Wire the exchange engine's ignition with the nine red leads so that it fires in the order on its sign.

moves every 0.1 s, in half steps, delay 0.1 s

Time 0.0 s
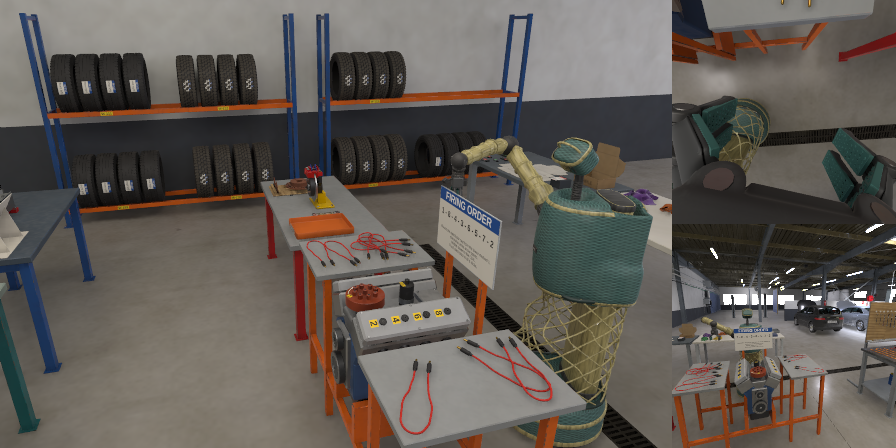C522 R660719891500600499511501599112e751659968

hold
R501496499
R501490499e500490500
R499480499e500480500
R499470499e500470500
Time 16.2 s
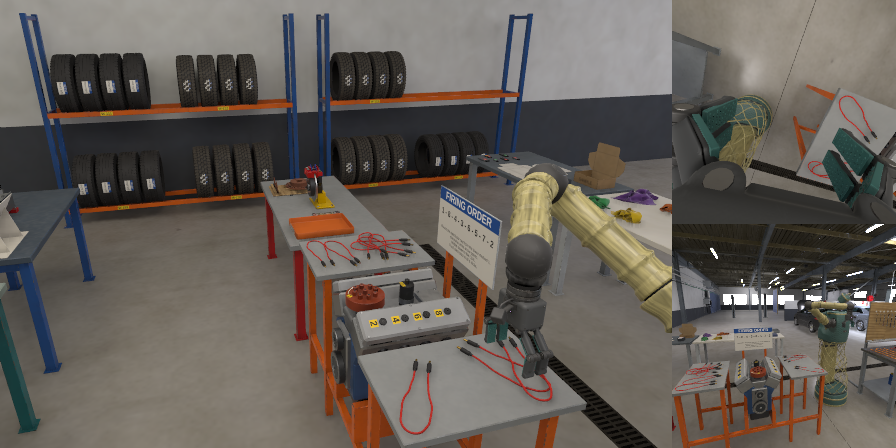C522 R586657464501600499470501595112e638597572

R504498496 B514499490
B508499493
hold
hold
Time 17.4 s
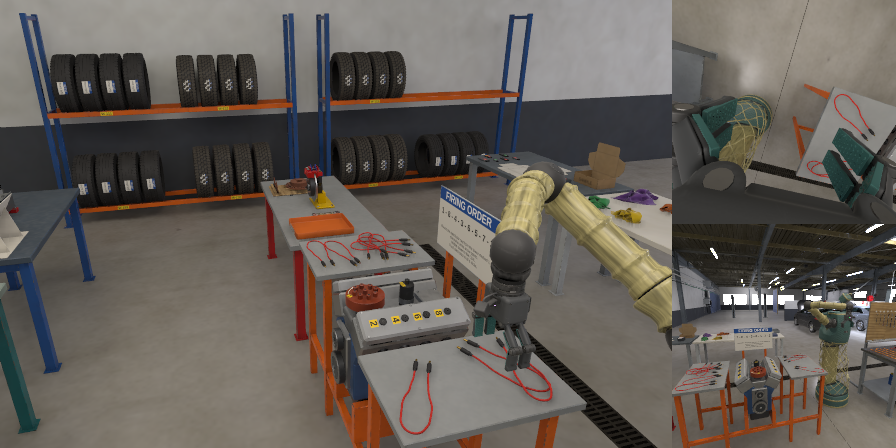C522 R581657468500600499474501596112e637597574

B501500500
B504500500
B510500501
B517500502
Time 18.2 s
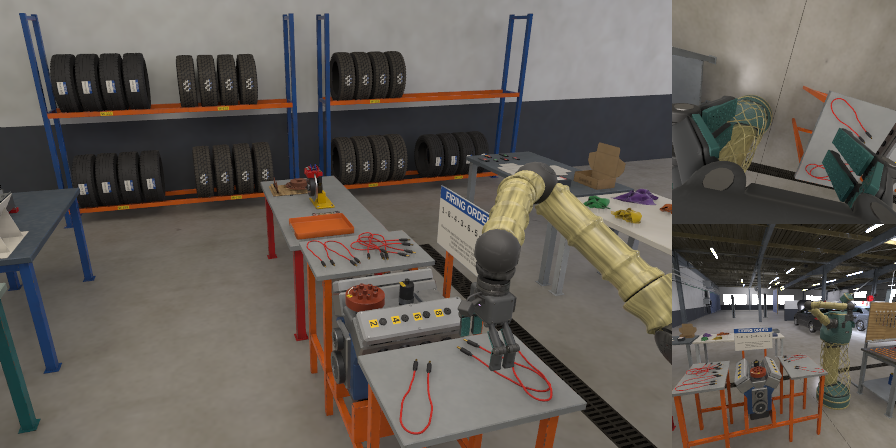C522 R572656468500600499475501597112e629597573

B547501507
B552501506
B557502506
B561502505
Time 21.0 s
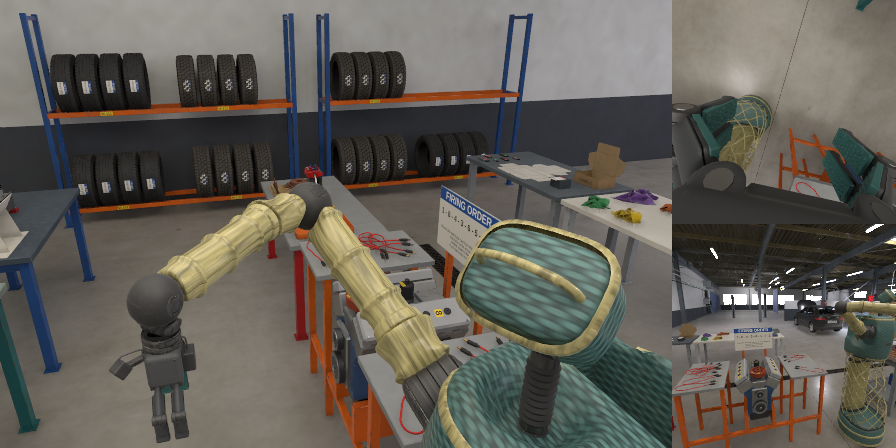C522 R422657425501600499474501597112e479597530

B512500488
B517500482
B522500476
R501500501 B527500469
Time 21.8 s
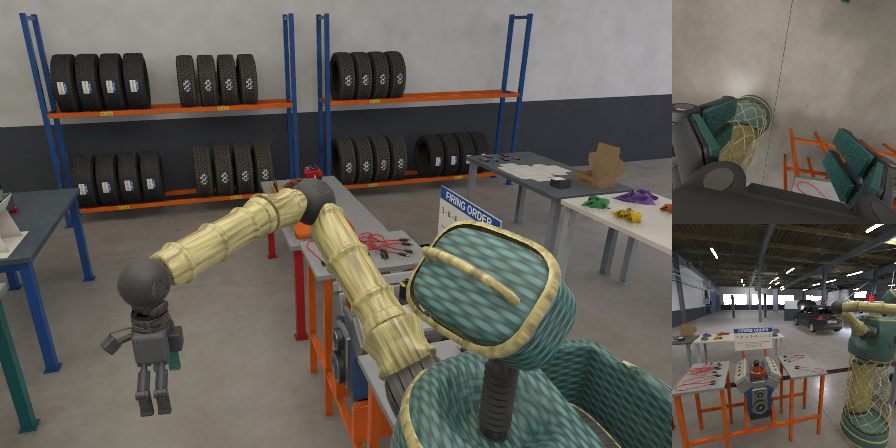C522 R409656443500600499488501599112e481597540

R501498501 B549498447
B553497443
R500500500 B557497438
B560496436
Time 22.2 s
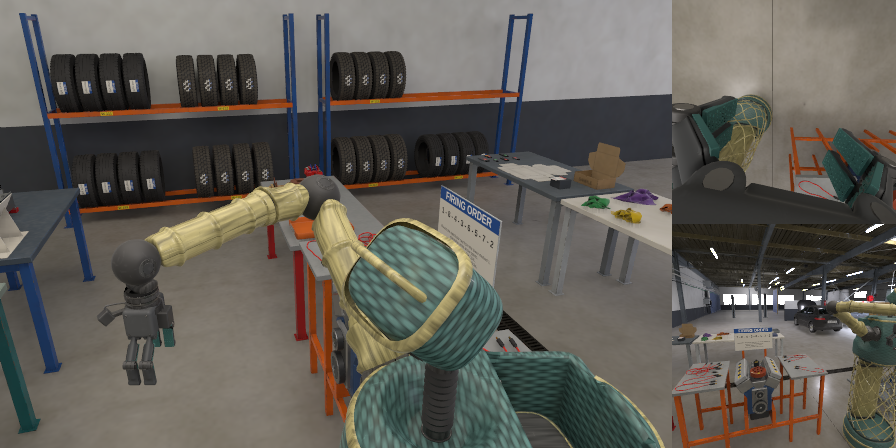C522 R399656465500600499505501600112e485597550

B563496433
B566496430
B567495429
B570495426
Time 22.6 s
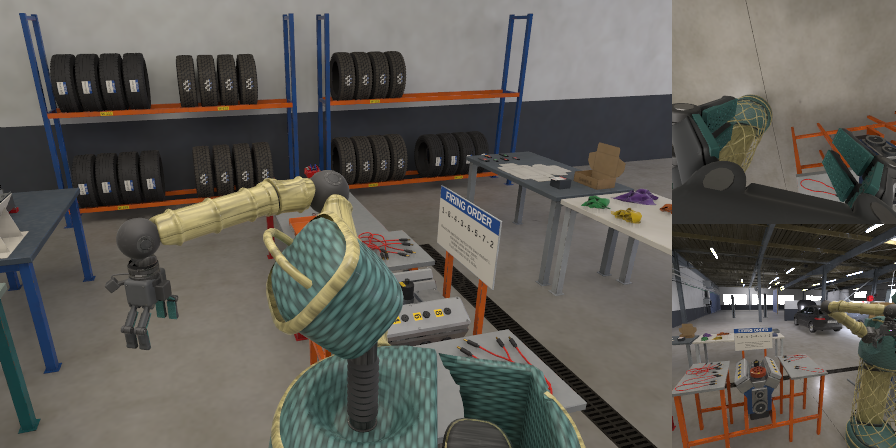C522 R391657491500600499522501598112e490597558

B570495427
B571495425
B572494424
R503498500 B574494423
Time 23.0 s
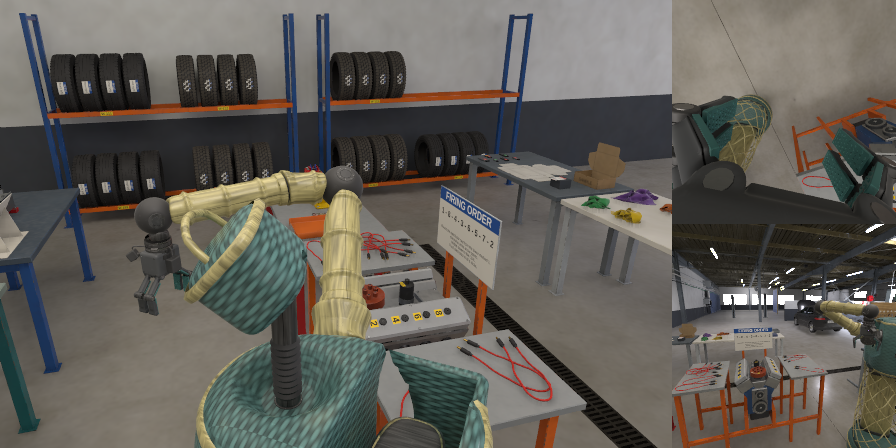C522 R389657526500600499544501590112e501597569

B574494424
B572494426
B573494425
B571495428
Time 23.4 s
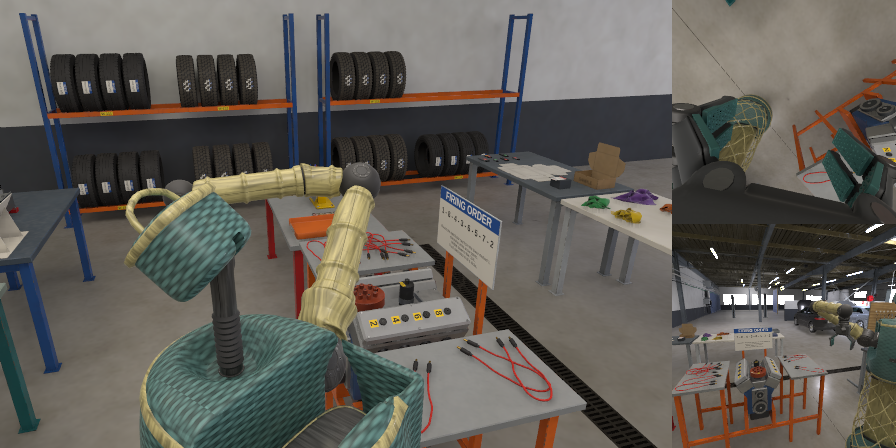C522 R395657562500600499564501577112e514597577

B570495428
B568495428
B566495431
B564495434
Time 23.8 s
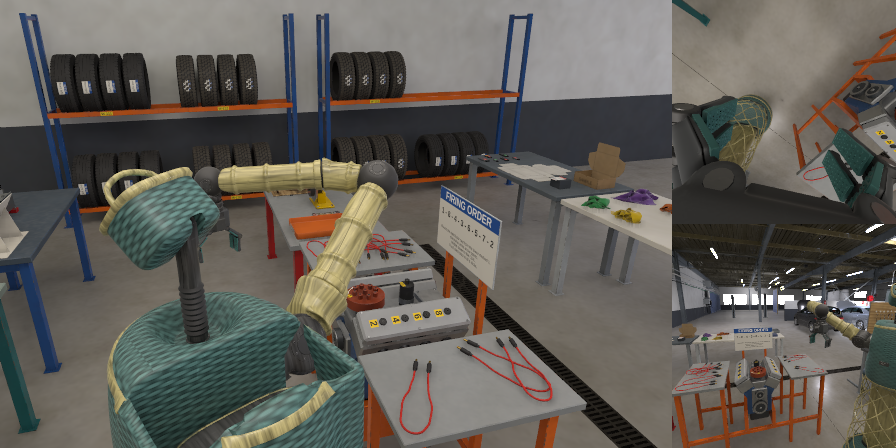C522 R407657594500600499579501561112e526597582

B560496438
R499500499 B557496441
B555496443
B551497449
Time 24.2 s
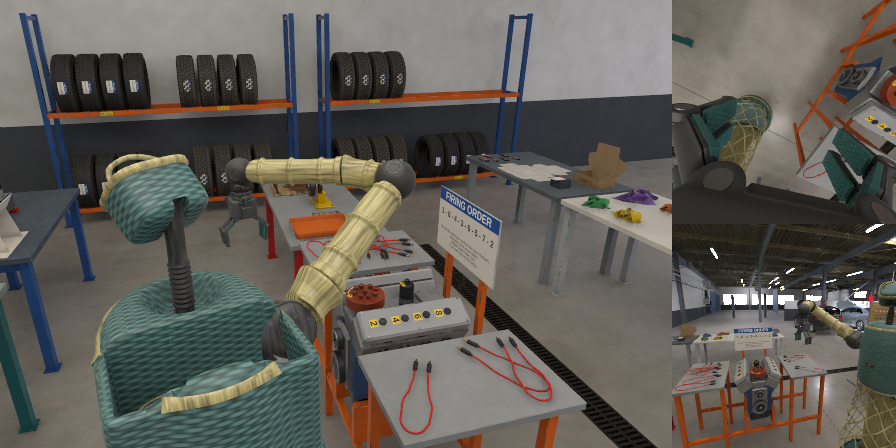C522 R424657619499600499590501544112e539597584

B547497454
B542497457
B538498462
R499498496 B534498469
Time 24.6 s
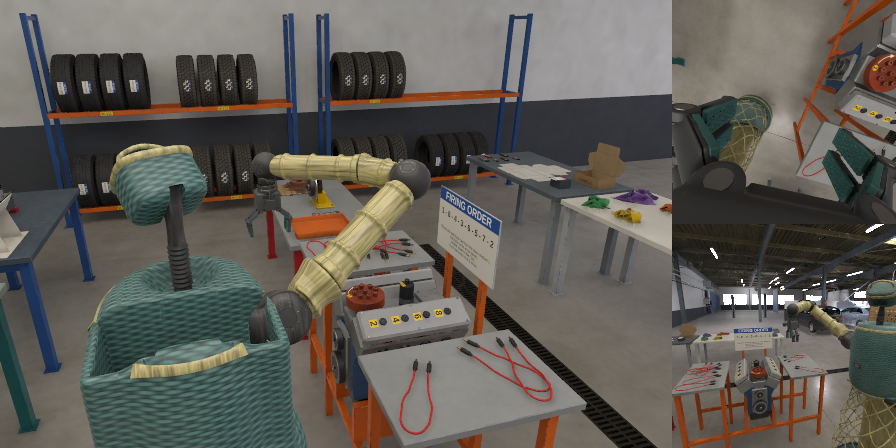C522 R443657637499600499596501528112e551597583

R496498499 B530498473
B524499479
B519499485
R496498496 B514499489
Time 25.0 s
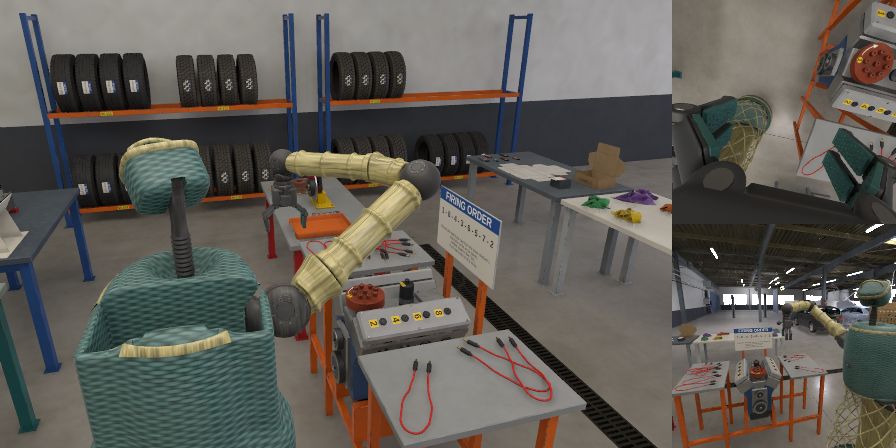C522 R453657646499600499598501521112e554597583

B509499492
B504499497
B503499498
B504499499
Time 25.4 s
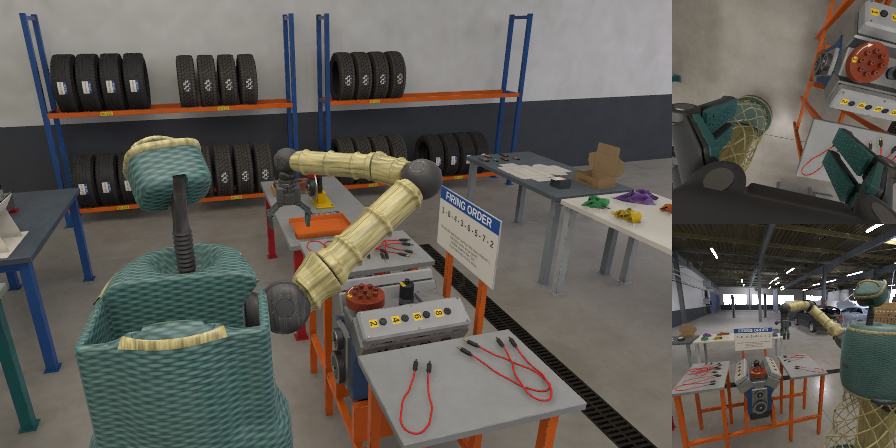C522 R455657649499600499598501518112e555597584

B508499499
B512499500
B516499502
B519499504
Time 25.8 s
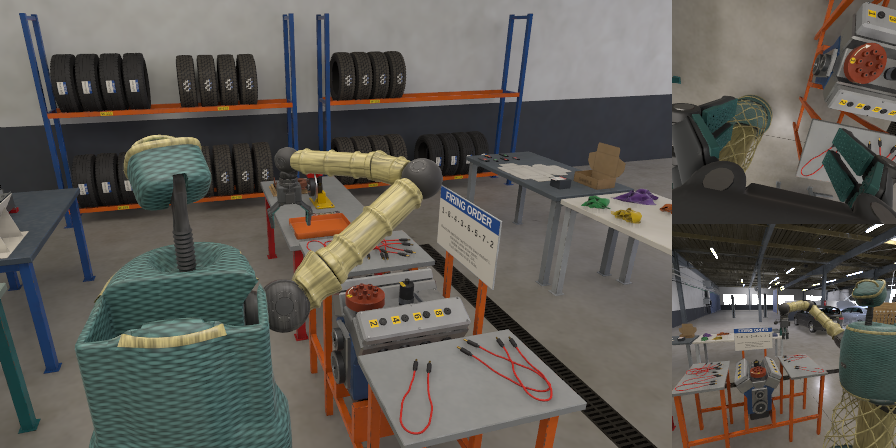C522 R456656652499600500598501517112e555597587

B523500505
B528500507
B531500508
B535500509
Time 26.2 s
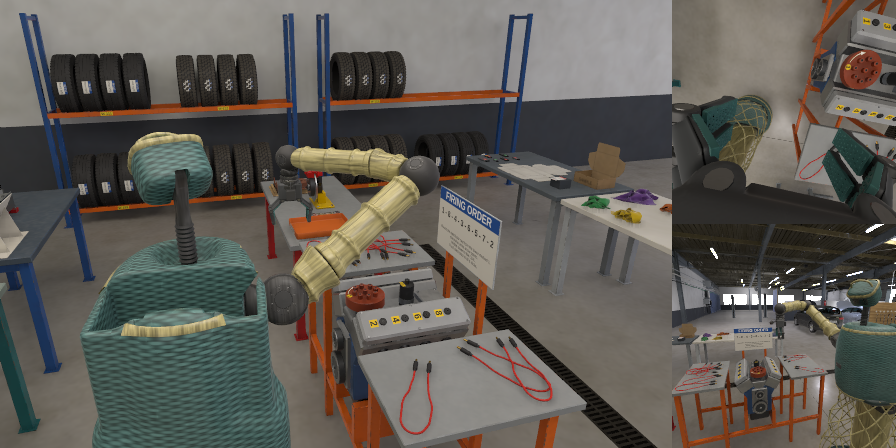C522 R456656660499600500599501517112e555597594

B538501510
B541501510
B544501508
B548501507
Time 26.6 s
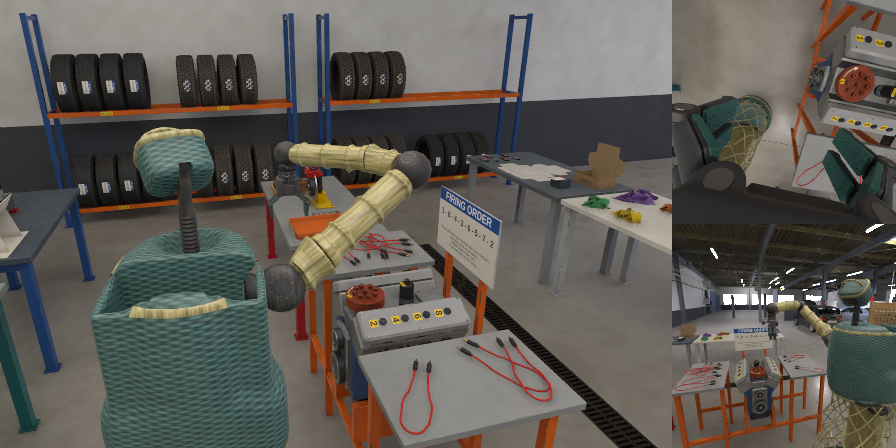C522 R452656676499600500599501517112e551597611

B551502507
B553502506
B555502503
B559502501
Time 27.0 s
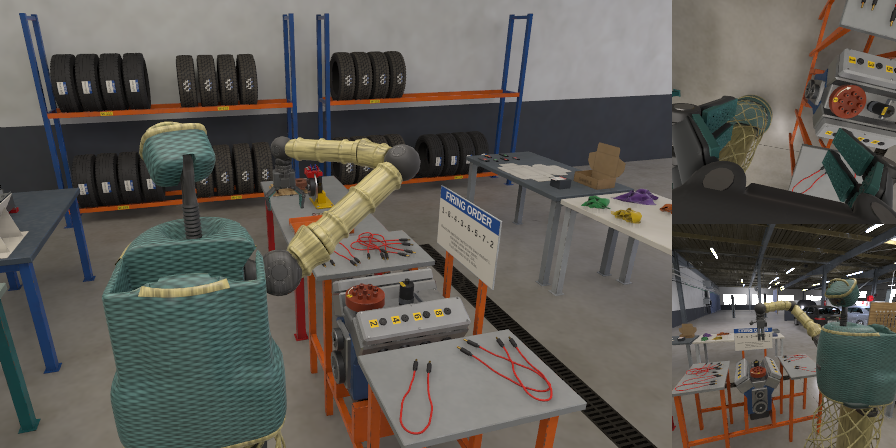C522 R446657701499600500598501518112e545597640

B561501500
B563501499
B566501500
B567501500
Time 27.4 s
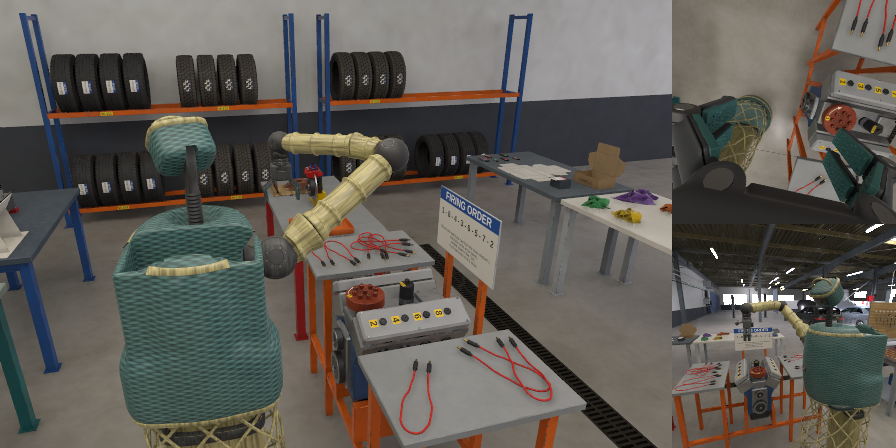C522 R440657728499600500598501519112e540597667

B569501499
B571501499
B572501498
B572501498
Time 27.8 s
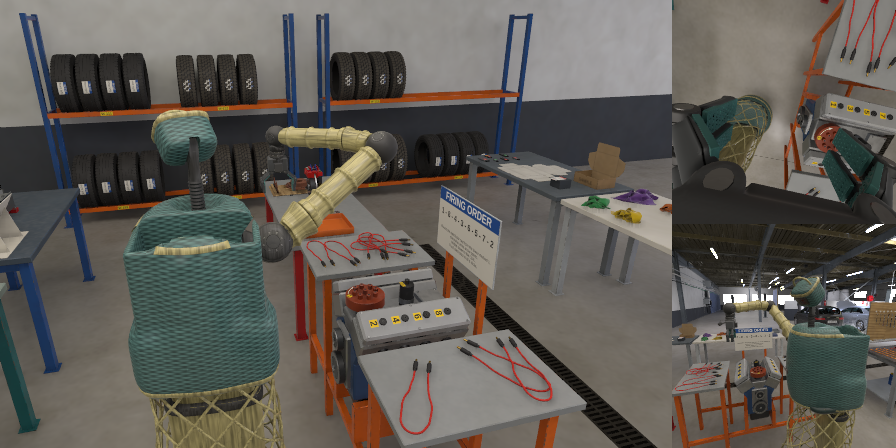C522 R434656757499600500598501519112e534597697

B573501498
B574500498
B575500498
B575501500
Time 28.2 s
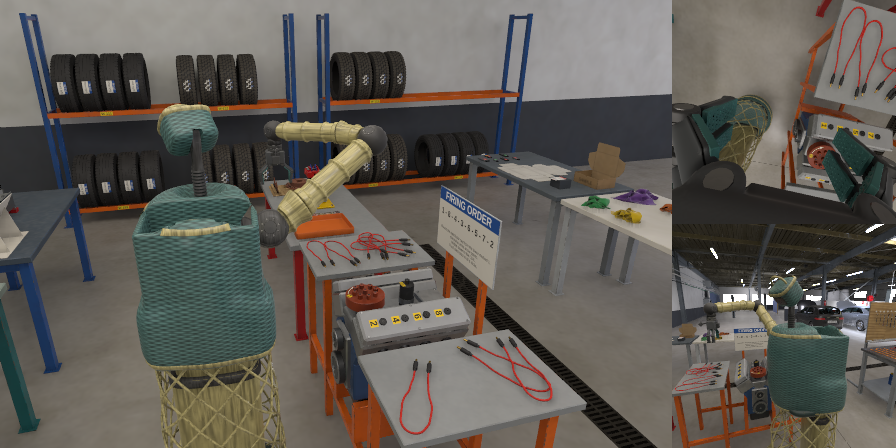C522 R429656784499600500598501519112e529597720

B576501501
B574500499
B574500499
B574500500
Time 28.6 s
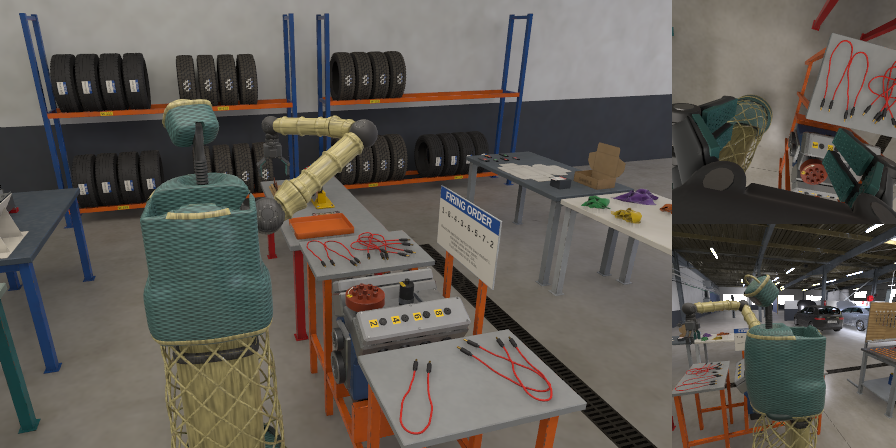C522 R421657820499600499598501519112e521597760

B573500500
B573500500
B571500501
B569500501
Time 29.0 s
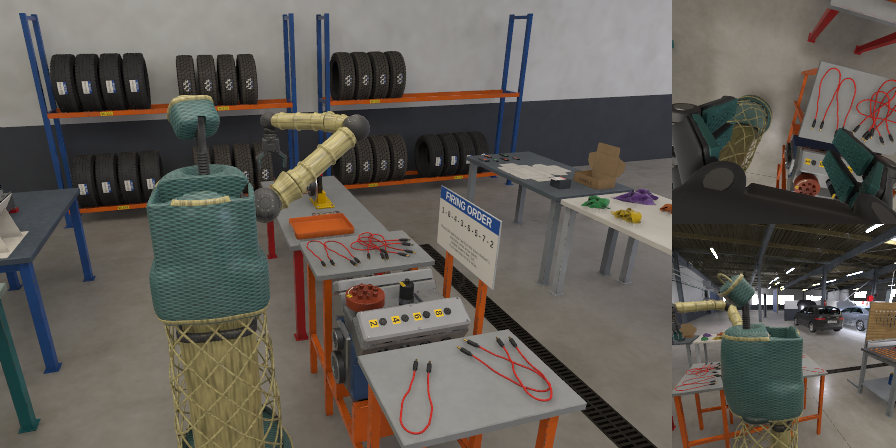C522 R416657848499600500598501519112e516597783

B569500501
B567500500
B565500500
B564500501
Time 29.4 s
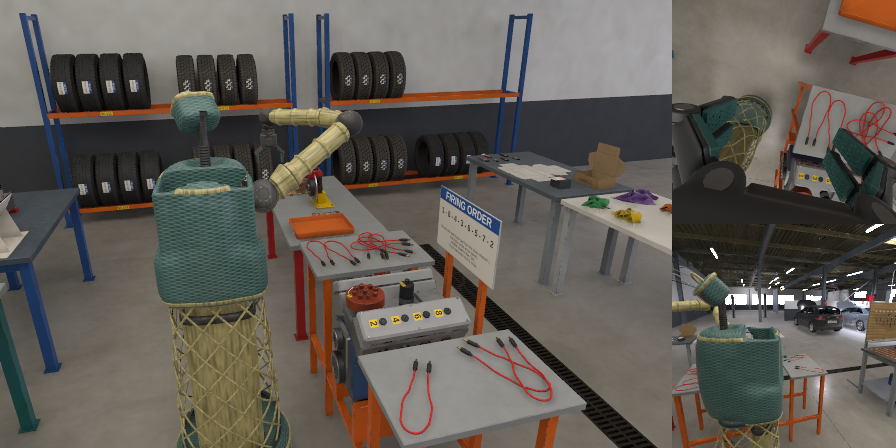C522 R409657880499600500598501519112e509597820

B560500501
B558500500
B556500500
B554500500
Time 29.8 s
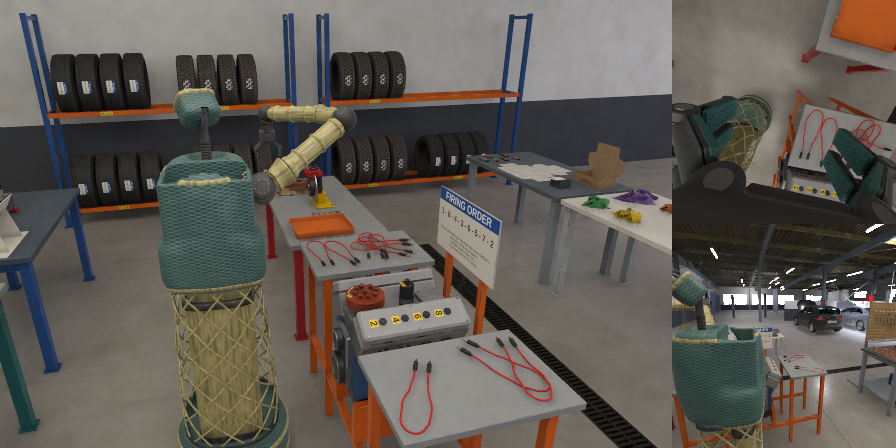C522 R404657903499600499598501519112e505597839

B550500501
B548500501
B544500500
B541500500
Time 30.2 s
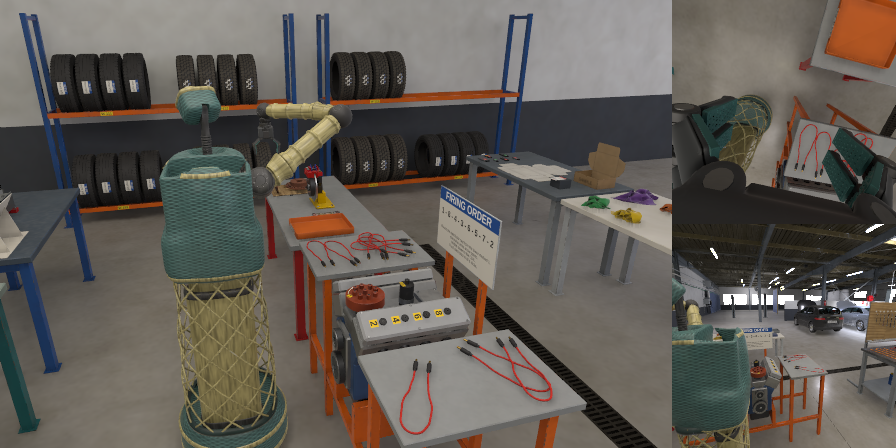C522 R399657925499600499598501520112e501597861

B537500500
B535500500
B531500500
B528500501
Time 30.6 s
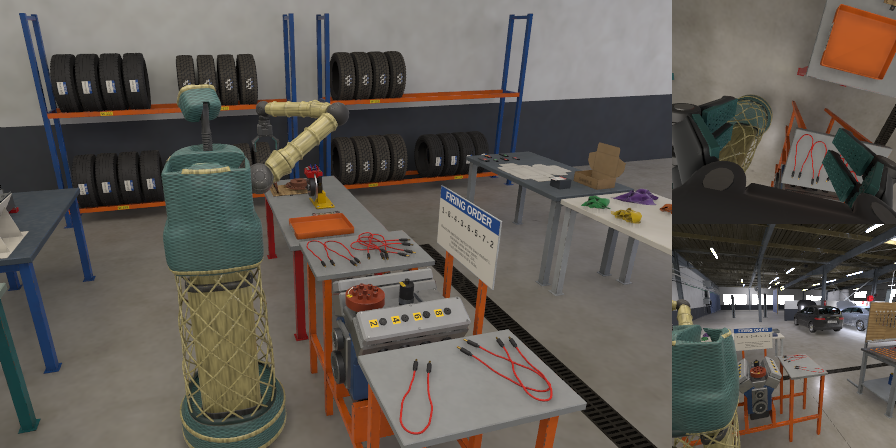C522 R396657941499600500598501519112e497597877

B524500501
B520500500
B516500500
B512500500
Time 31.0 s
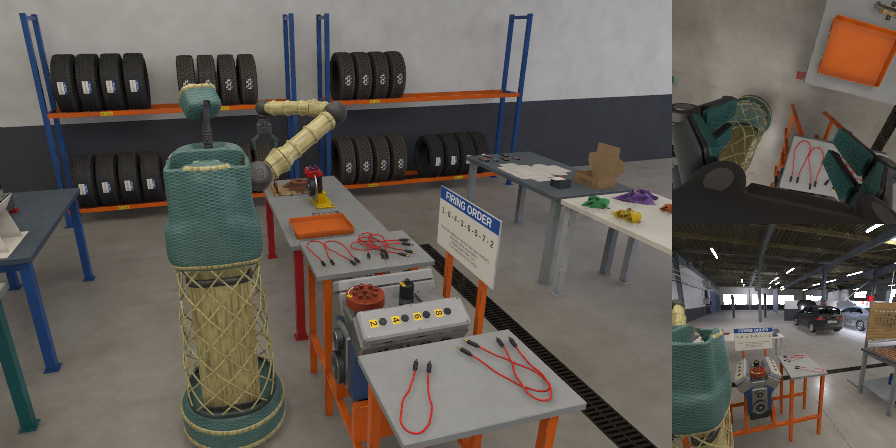C522 R394657951499600499598501520112e495597888

B509500501
hold
B501500500
B500500495
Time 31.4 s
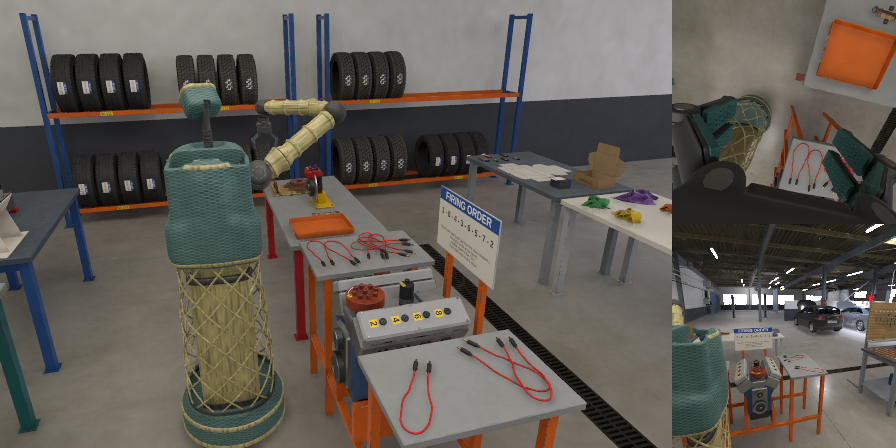C522 R393657955499600499598501519112e494597891

B500500488
B500500480
B500500473
R501500499 B500500466
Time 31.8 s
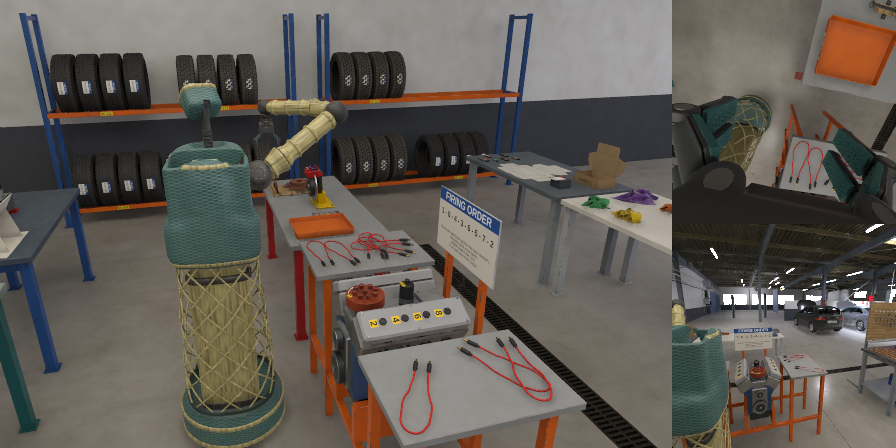C522 R398657954499600500599501516112e497597887

B500500460
R500498497 B500500453
B500500447
B500500442
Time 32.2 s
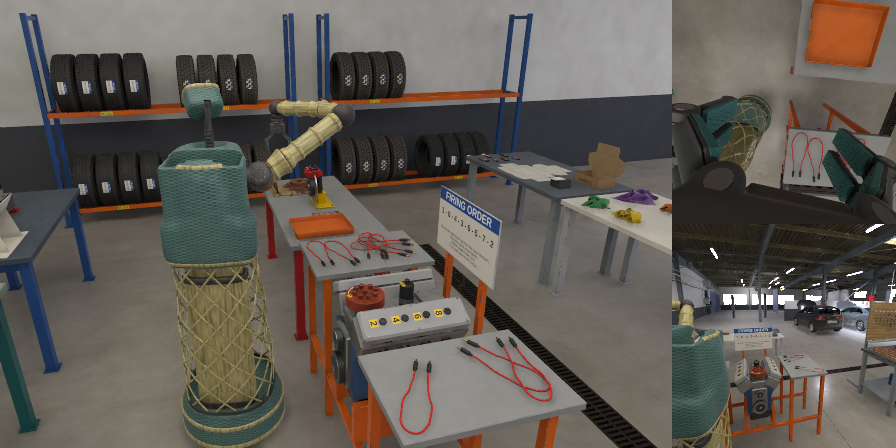C522 R419657945499600500600501502112e509597862

R501500499 B500500437
B500500433
B500500428
B500500424
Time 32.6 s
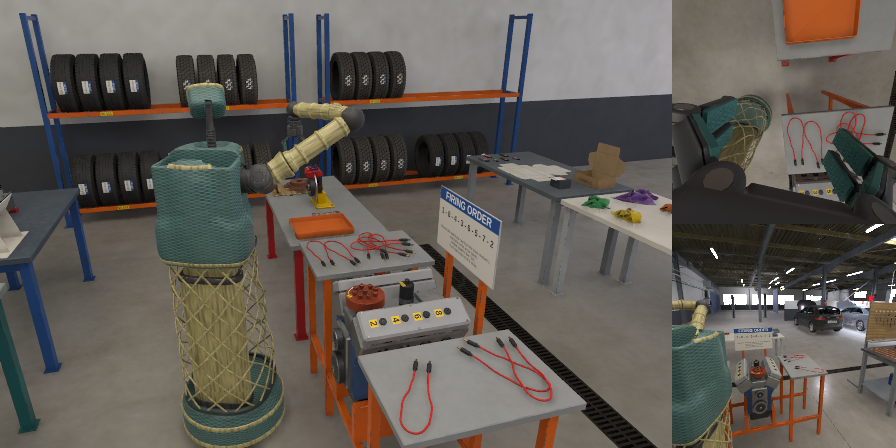C522 R446657929499600500599501483112e518597828

B500500421
R497498497 B500500419
B500500416
B500500415
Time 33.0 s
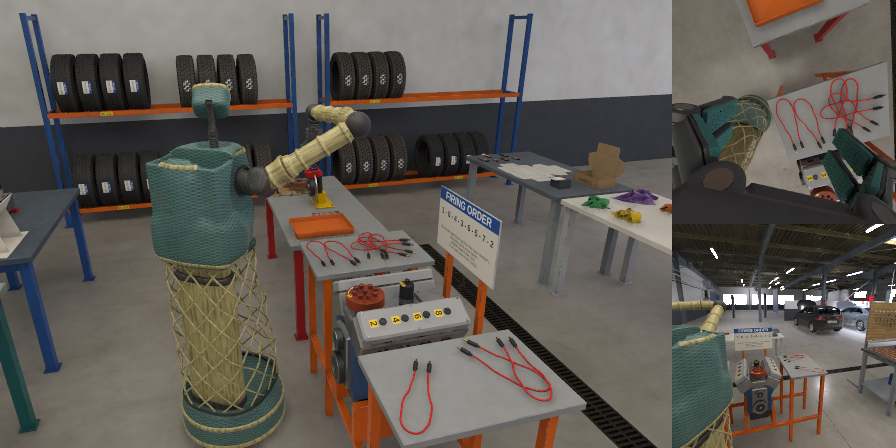C522 R473657902499600500592501460112e519597787

B500500415
B500500416
B500500415
B500500417
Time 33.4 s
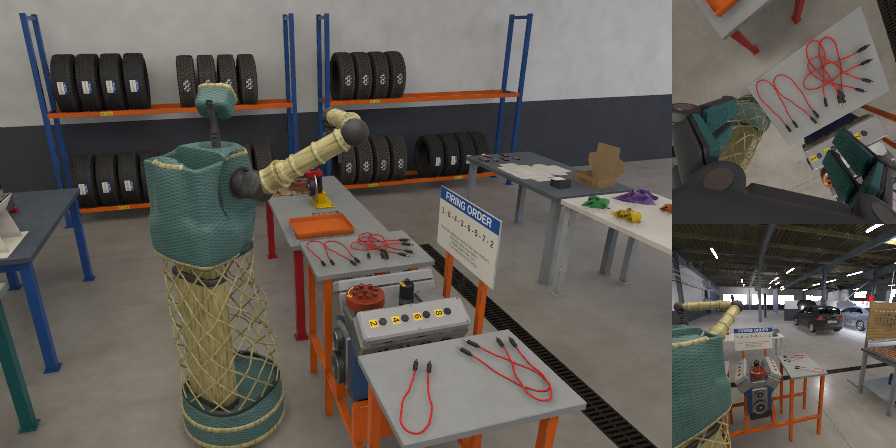C522 R492657872499600500581501441112e513597754

B500500418
B500500420
B500500424
B500500427
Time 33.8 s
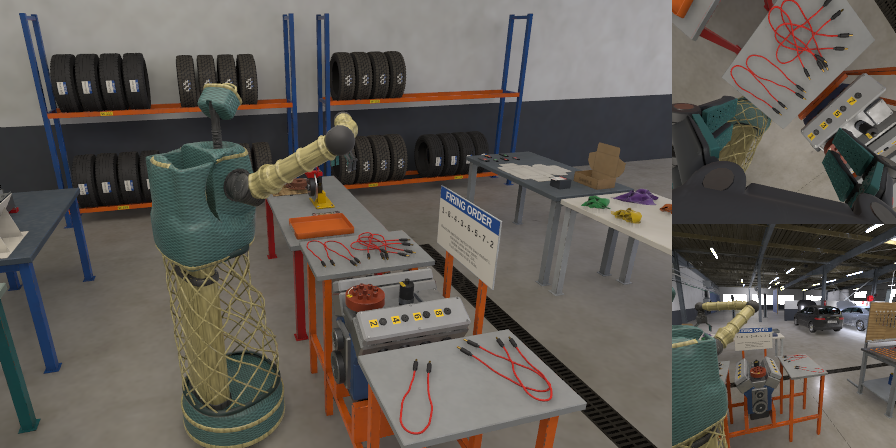C522 R506657831499600501561501421112e492597708

B500500431
B500500437
B500500442
B500500446
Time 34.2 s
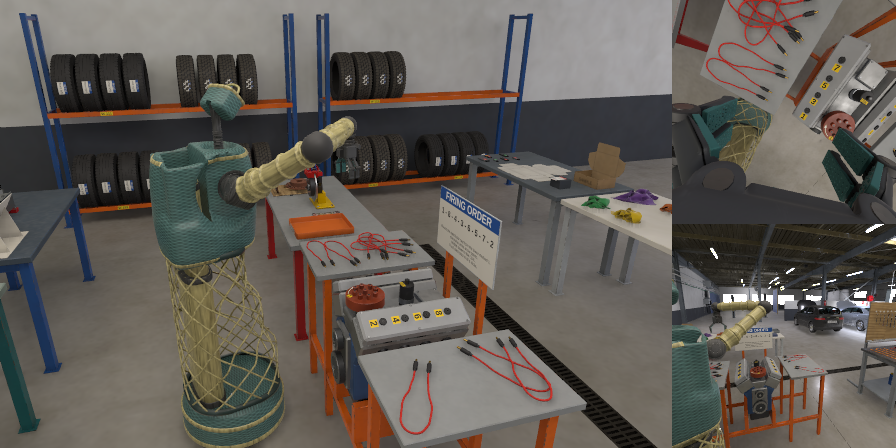C522 R508657802499600501546501411112e476597687

B500500452
R500500503 B500500459
B500500466
R500500506 B500500472
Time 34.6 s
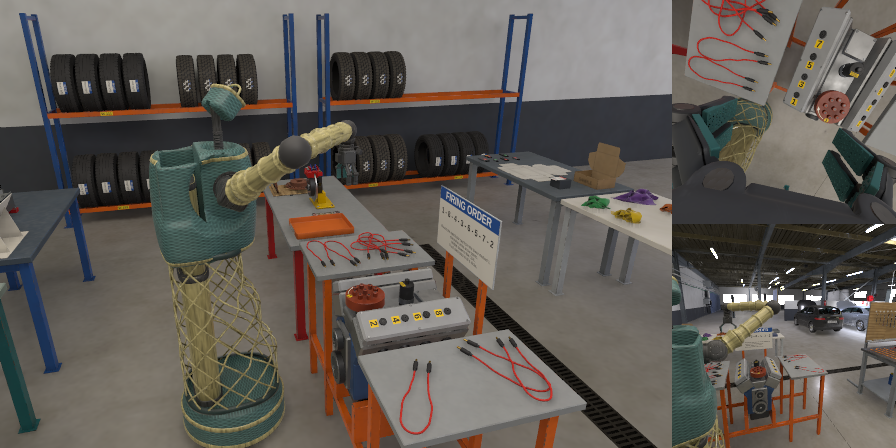C522 R507657779500600501533501406112e458597670

R500498506 B500500480
B500500487
B500500494
R500500503
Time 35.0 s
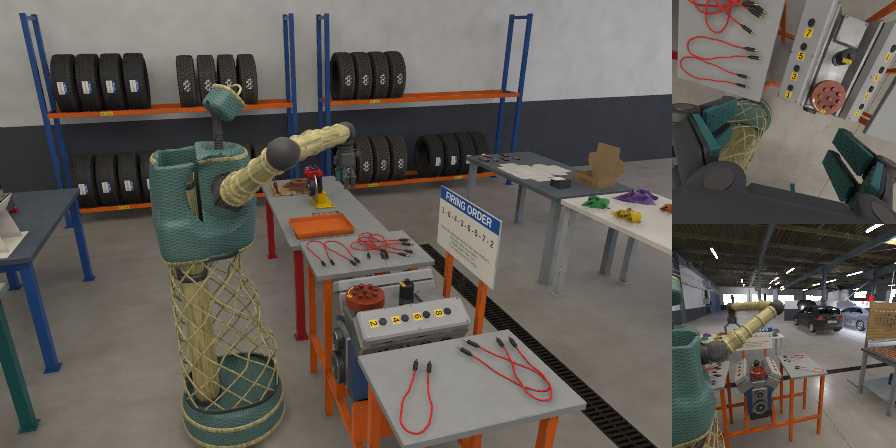C522 R505656769500600501527501404112e449597664

hold
R500500503
hold
hold
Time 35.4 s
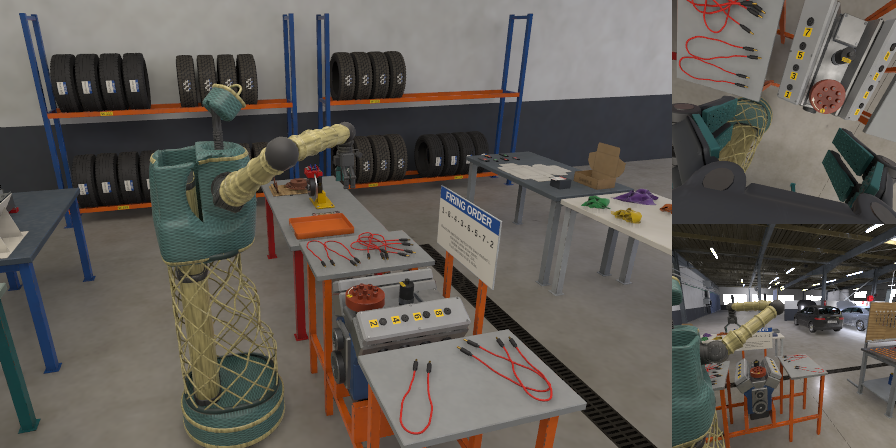C522 R505657769500600501526501404112e449596664

R500506506497496500460
R501514510494492500460
R504530521490484498460
R505546531483474497460
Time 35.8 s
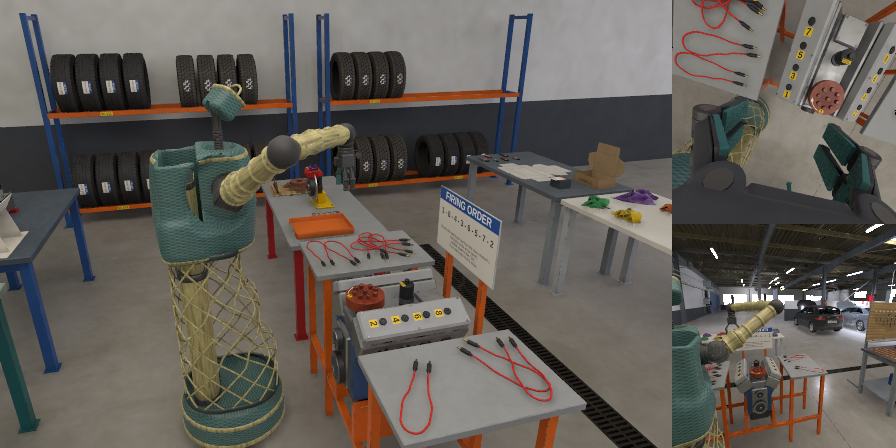C522 R506660771500600497533497406069e451594667

R506566541476466495460e550474566
R509576547473460495471e560476582
R511582548473458495500e562478590
R509582547475458497500e562480596
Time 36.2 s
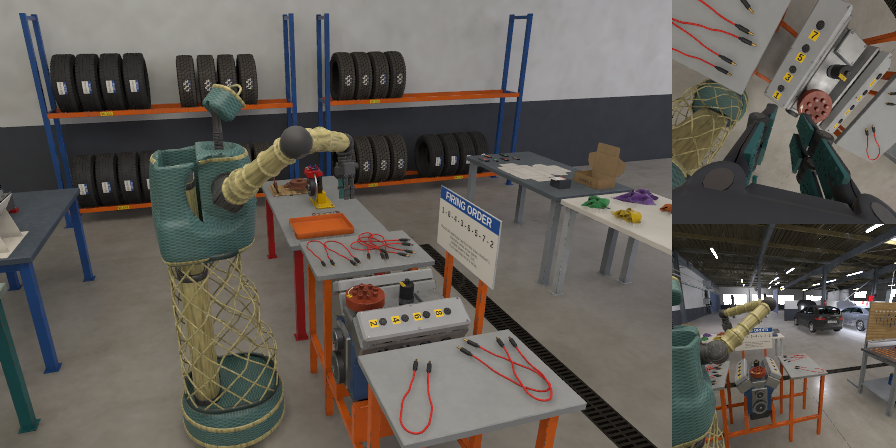C522 R508676780506597479557479421028e464589685

R508584548472456500500e565484607
R508582551470456501500e566492617
R509584552469458502500e566502625
R508584551467460507500e564510633
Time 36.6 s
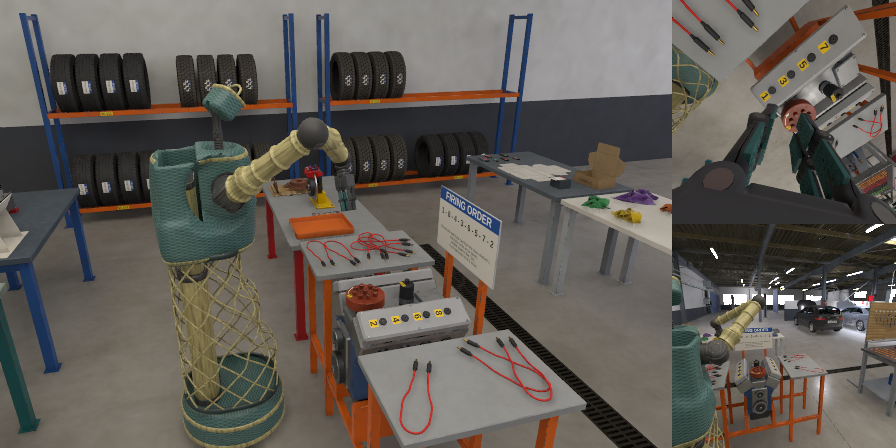C522 R510691789514592463577466445028e474587703

R508584548466462508500e562518635
R509584550466460508500e557528639
R509584550466462511500e550536638
R508584551464464512500e544546641
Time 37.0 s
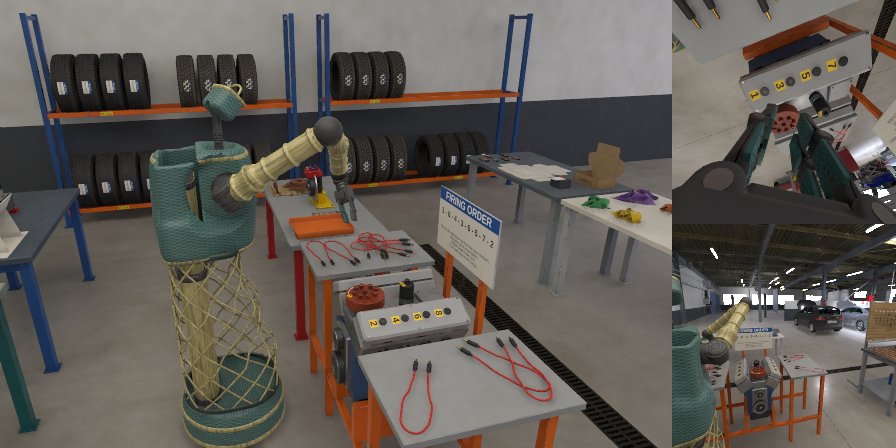C522 R512710800522581445590462480028e488591733

R508584551463466514500e539556641
R509584550463468516500e532566636
R508584548462470518500e526574633
R508584548462470518500e518580630
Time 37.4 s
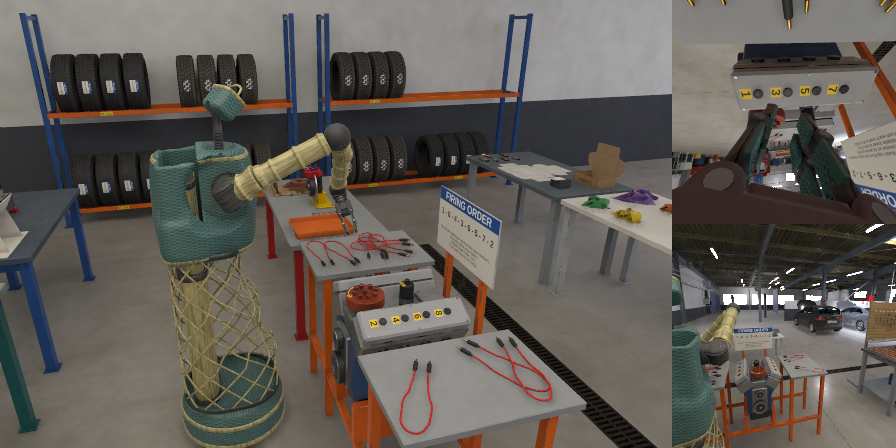C522 R514730812529564429595474516028e498607770

R508582545464472518500e511580618
R508578540469476516500e506580601
R505572528474482514500e502574582
R503570520479486510500e500570564
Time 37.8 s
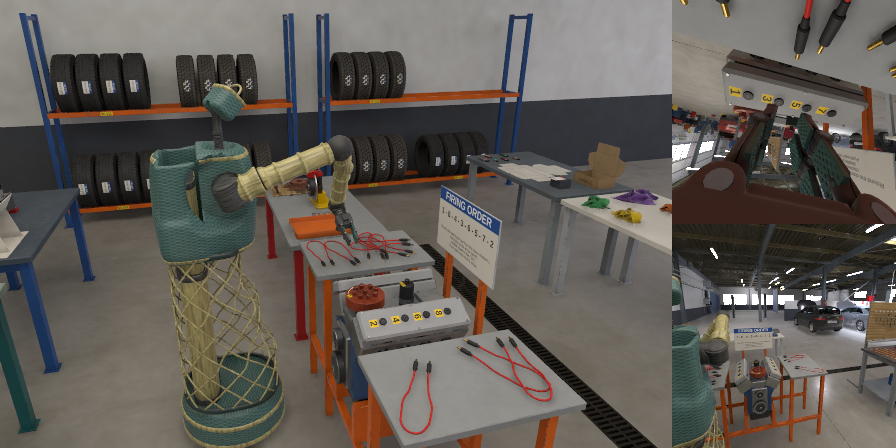C522 R516746820534551421593491535028e499621789

R503560511487490507500e501558544
R501550504493494504500e502544525
R500530500496496501500e503528511
R497518497e501518507
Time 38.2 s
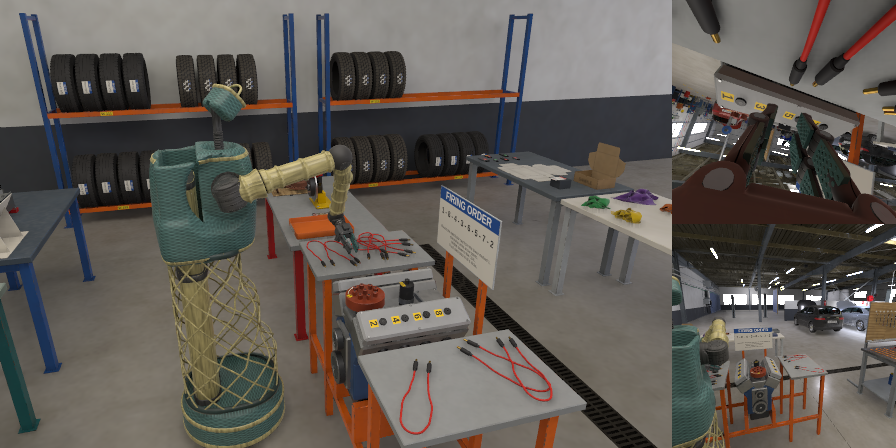C522 R517758822537545418591500541028e499634799

R500508500
hold
R499500501
hold
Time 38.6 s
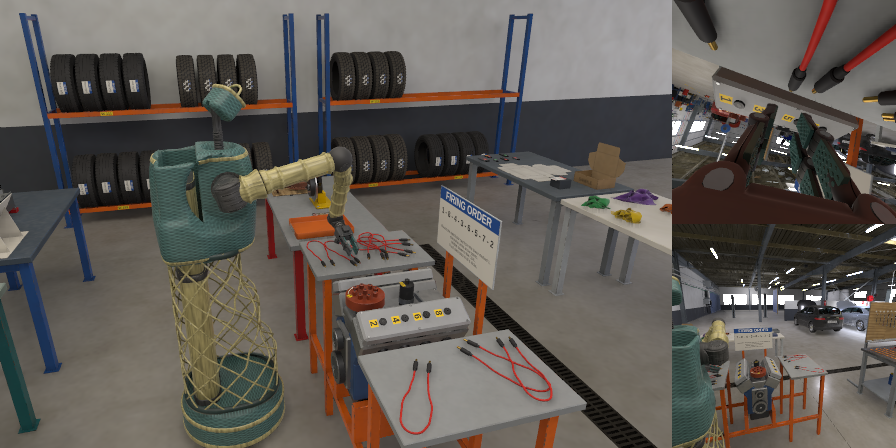C522 R516760822537544419591500541028e500636801

hold
hold
R503504492507500504500
R507510482517498509500
R513516468528498515500e525480411
